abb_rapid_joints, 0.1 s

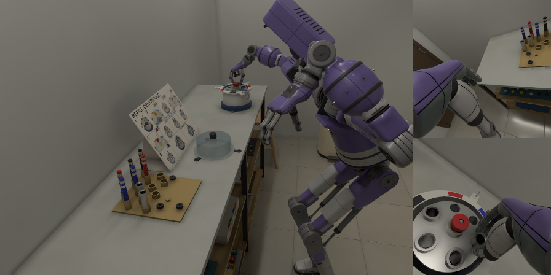R joints -8 76 61 58 87 -69 -30, 343 -740 137, 1 -1 -100, 96 -29 1, 22, tips 15 27 124, 24 65 125, 5 65 125, -10 43 56. L joints 138 97 -56 129 90 -109 49, 330 400 340, 0 0 -100, -92 -39 0, 96, tips 15 12 123, 21 -106 124, 4 -106 125, -13 -107 122. Torso joints 368. Base. Camera 515 1168 731, 2 -89 -45, -100 1 -7
T_ROB_R: MoveAbsJ [-7.7,76.2,60.9,57.5,87.0,-68.7,-30.1], vmax, fine, tool0;
T_ROB_R: g_MoveTo 22.4;
T_ROB_R: Set_thumb [14.5,27.4,124.1];
T_ROB_R: Set_index [24.0,64.8,125.3];
T_ROB_R: Set_middle [5.5,64.8,125.0];
T_ROB_R: Set_ring [-9.8,43.0,55.8];
T_ROB_L: MoveAbsJ [137.9,97.1,-56.1,128.9,90.3,-108.5,49.3], vmax, fine, tool0;
T_ROB_L: g_MoveTo 96.0;
T_ROB_L: Set_thumb [15.1,12.0,123.1];
T_ROB_L: Set_index [21.1,-105.7,124.2];
T_ROB_L: Set_middle [4.0,-106.2,125.3];
T_ROB_L: Set_ring [-12.5,-106.9,121.5];
Set_torso [368.1];
Set_base [0.0,0.0,0.0];

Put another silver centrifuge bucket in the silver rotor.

T_ROB_R: MoveAbsJ [-7.4,75.8,59.7,57.6,87.5,-67.6,-30.5], vmax, fine, tool0;
T_ROB_R: g_MoveTo 7.9;
T_ROB_R: Set_thumb [16.2,49.5,117.1];
T_ROB_R: Set_index [22.2,53.6,122.2];
T_ROB_R: Set_middle [5.4,54.4,121.1];
T_ROB_R: Set_ring [-9.8,43.0,55.7];
Set_base [0.1,0.1,0.0];
